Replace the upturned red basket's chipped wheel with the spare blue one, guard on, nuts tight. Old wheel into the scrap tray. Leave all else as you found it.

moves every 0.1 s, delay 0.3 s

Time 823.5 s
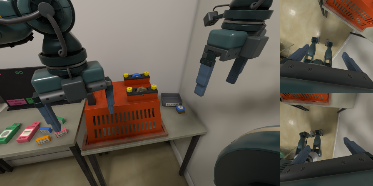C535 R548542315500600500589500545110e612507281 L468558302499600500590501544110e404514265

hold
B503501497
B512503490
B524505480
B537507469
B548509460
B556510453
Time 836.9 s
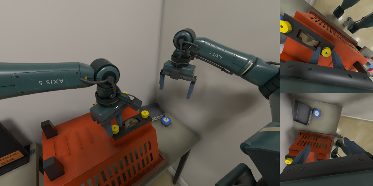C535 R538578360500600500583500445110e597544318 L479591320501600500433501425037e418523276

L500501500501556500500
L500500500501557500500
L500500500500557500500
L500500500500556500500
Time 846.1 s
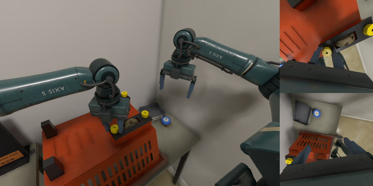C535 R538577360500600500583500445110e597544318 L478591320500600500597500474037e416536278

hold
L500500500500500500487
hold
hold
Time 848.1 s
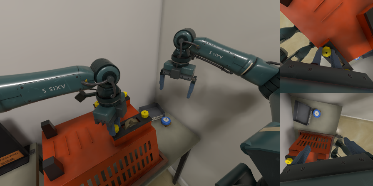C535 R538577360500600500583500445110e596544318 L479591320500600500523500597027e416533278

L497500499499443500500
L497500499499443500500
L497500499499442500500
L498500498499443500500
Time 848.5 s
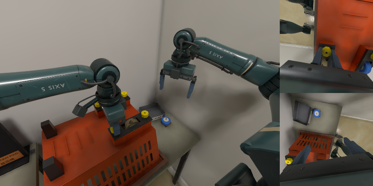C535 R538577360500600500583500445110e596544318 L479591321500600500446500584027e416531277

L498500498499443500500
L498500498499443500500
L499500498499442499500
L499500498499442499500e502489498
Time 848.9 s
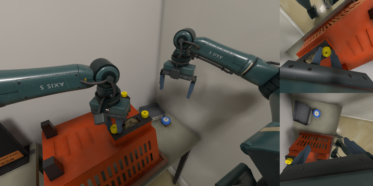C535 R538577360500600500583500445110e596544318 L479591321500600501402500518027e417529277

L499500498499443499500
L500500498499443499500
L500499499499443499500
L500499499499443499500
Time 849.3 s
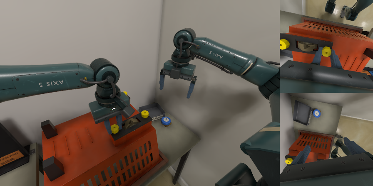C535 R538577360500600500583500445110e596544318 L478591321500600501414500449027e418525276

L500499499500444499500
L501499500500447499510
L501499500500466499500
L500500500500486500500
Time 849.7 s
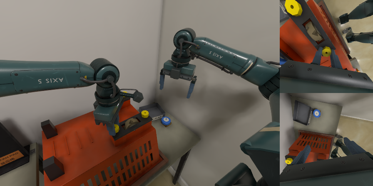C535 R538577360500600500583500445110e597544318 L478591320500600500487500401027e419521276

hold
L500500500
hold
hold
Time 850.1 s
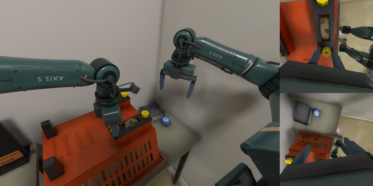C535 R538577360500600500583500445110e597544318 L478591320500600500528500404037e420518275

hold
L500500500500523500500
L500500500500545500500
L500501500500556500500
L499500500500556500500
L500500500500556500500
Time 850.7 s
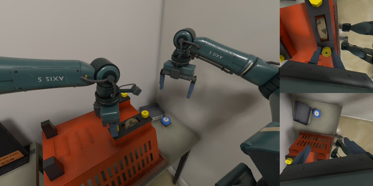C535 R538577360500600500583500445110e596544318 L478590320500600500507500400037e420519275

L500500500500557500500
L500501500500557500500
L500500500501556500500
L500500500501556500500
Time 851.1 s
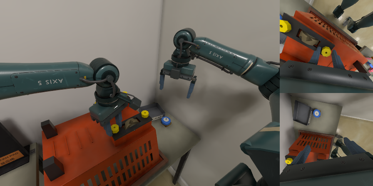C535 R538577360500600500583500445110e597544318 L479590320500600500433500426037e418523276

L500500500500557500500
L500500500500556500500
L500500500500556500500
L500500500500557500500
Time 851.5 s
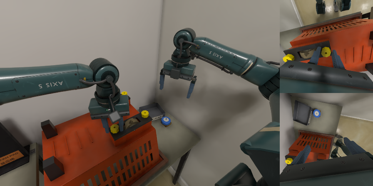C535 R538577360500600500583500445110e597544318 L479590320500600500400500497037e417527277

L500501500500557500500
L500500500500557500500
L500500500501556500500
L500500500501556500500
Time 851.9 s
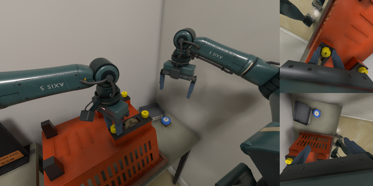C535 R538577360500600500583500445110e597544318 L479591320500600499429501570037e417530277

L499500500500556500500e501501501
L499500500500557500500
L500500500500557500500
L500500500500556500500
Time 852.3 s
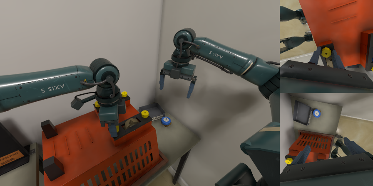C535 R538577360500600500583500445110e597544318 L479590320500600500501500600037e416533278

L500500500500556500500
L500501500500557500500
L500500500500557500500
L500500500501557500500
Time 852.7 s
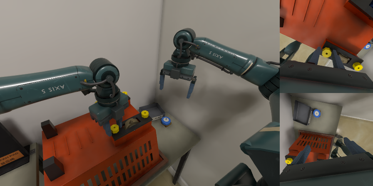C535 R538577360500600500583500445110e597544318 L478591320500600500573500568037e416534278

L500500500501556500500
L500500500500557500500
L500500500500553500500
L500500500500534500500
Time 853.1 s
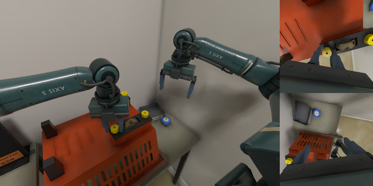C535 R538577360500600500583500445110e597544318 L478591320500600501600500494037e416536278

L500500500500514501500
hold
L500500500500500500487
hold
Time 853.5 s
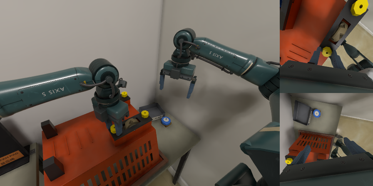C535 R538577360500600500583500445110e597544318 L478591320500600500579500438037e416537278

hold
hold
L499500501500496500500
L499500501500478500500
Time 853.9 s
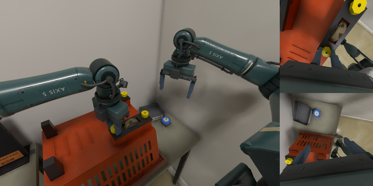C535 R538577360500600500583500445110e597544318 L479591320500600500578500437027e416537278

L499500501500458500500
L499500501500447500500
L499500501500444501500
L498500501500443501500
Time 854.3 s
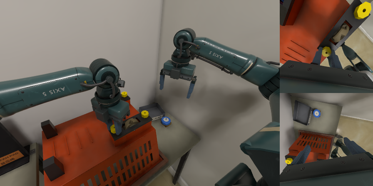C535 R538577360500600500583500445110e596544318 L479591320500600500589500454027e416537278

L498500501500443500500
L498500501500443500500e500492499
L498500501500444500500
L497500501500444500500
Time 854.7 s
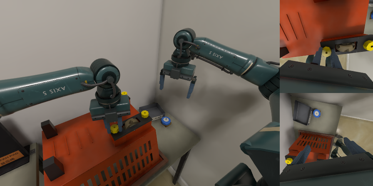C535 R538577360500600500583500445110e596544318 L479591320500600500598500520027e416536278

L497500501500444500500
L497500500499444500500
L497500500499444500500
L497500500499444500500
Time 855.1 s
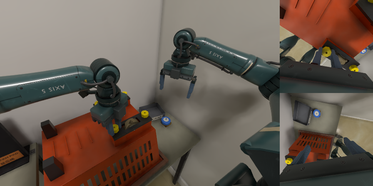C535 R538577360500600500583500445110e596544318 L479591320500600500546500589027e416534278

L497500500499444501500
L497500499499443501500
L497500499499444500500
L497500499499444500500
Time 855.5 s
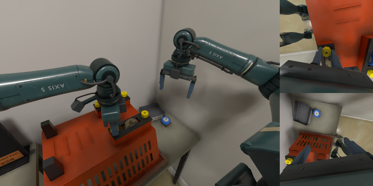C535 R538577360500600500583500445110e596544318 L479590320501600500469500595027e416532277

L498500499499444500500
L498499498499444500500
L498499498499444500500
L499499498499444500500
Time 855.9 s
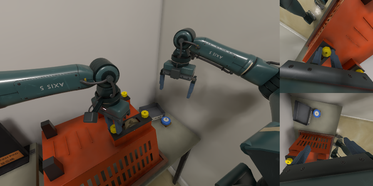C535 R538577360500600500583500445110e596544318 L479590321501600500411500545027e416530277

L499499498499444499500
L499499498499444499500
L499499498499444499500e502489498
L500500499499445500500
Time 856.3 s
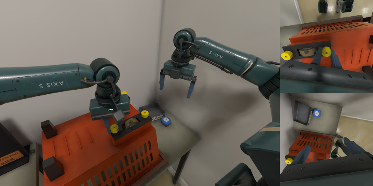C535 R538577360500600500583500445110e596544318 L479590321500600501405500468027e417527277

L500500499499445500500
L500500499500444500500
L500500500500447500500
L501499500499459500500
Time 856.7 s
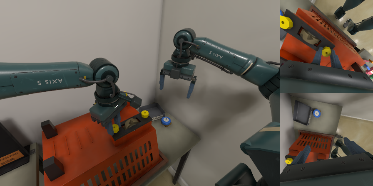C535 R538577360500600500583500445110e597544318 L478590320500600500447501415027e418523276

L500498500499473499500
L500498500500487500500
hold
hold
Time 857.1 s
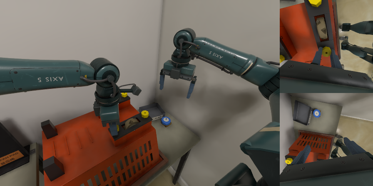C535 R538577360500600500583500445110e597544318 L478590320500600500521500402027e419520275

hold
L500496500
L500490500
L500483500
L500479500
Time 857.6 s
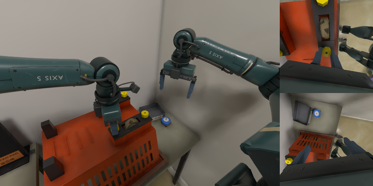C535 R538577360500600500583500445110e597544318 L478590320500600500528500404027e420519275

L500480500
L500485500
L500492500
hold
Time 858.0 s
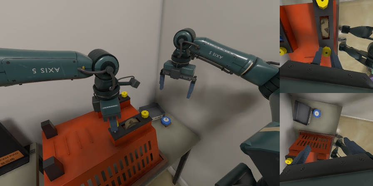C535 R538577360500600500583500445110e597544318 L478584320500600500527500404027e420516274

hold
hold
L495501497
L489502493
L479503486
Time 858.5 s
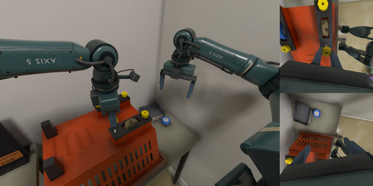C535 R538577360500600500583500445110e597544318 L478580320500600500528500404027e420514273

L472506480
L470518479
L474531482
L485540490
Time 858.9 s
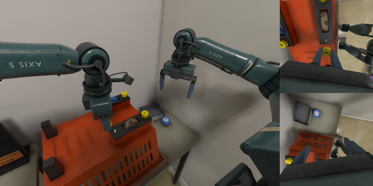C535 R538577360500600500583500445110e597544318 L474580317500600500527500404027e415514271

L495542497
L500535500
L500525500
L500515500
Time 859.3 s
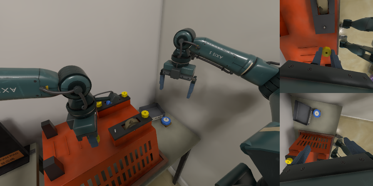C535 R538577360500600500583500445110e597544318 L464594310500600500527500404027e405517267

L500510500
hold
hold
hold
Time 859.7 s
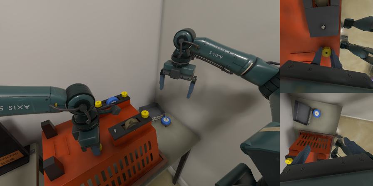C535 R538577360500600500583500445110e597544318 L464603310500600500527500404027e405523269

R499500499500504500460 L500500500500500500515
R498500498500509500500 L500499500
R495500497500516500500 L500493500
R493500495500524500500 L500485500
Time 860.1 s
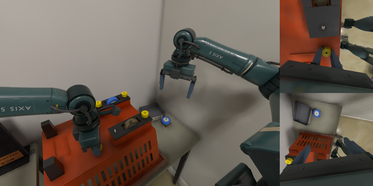C535 R538577360500600500583500444109e597544318 L464604310500600500527500404027e405523270

R490500493500534500500 L500471500
R488501492500543500500 L500460500
R486501490500549500500 L500456500500503500500
R485500489500553500500e494498505 L498462499500509500500
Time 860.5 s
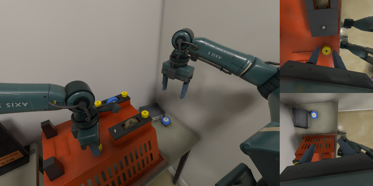C535 R536577359500600500565500424073e596544319 L464600310500600500527500404042e405522269

R485500489499555500500e494497505 L496475498500518500500
R485500490499555500500e493497506 L494487498500527500500
R485501490500555500500e492500506 L492496497500538500500
R484500490500555500500e492499506 L490498497500546500500
